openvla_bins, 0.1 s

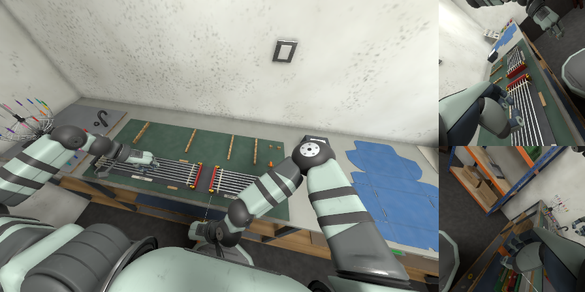R -73 338 543, -1 62 78, -98 -17 12, 8, tips 13 29 105, 20 50 106, 6 50 105, -8 35 49. L -282 98 602, 1 62 78, -98 17 -13, 3, tips 14 -28 91, 15 -51 92, 5 -37 62, -8 -34 55. Base. Head 12 52. Camera 691, 0 -62 -79

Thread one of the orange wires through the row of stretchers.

128 128 128 128 128 128 0 128 128 128 128 128 128 128 128 128 128 128 128 128 128 128 128 128 128 10 128 128 128 128 128 128 128 128 128 128 128 128 128 128 128 128 128
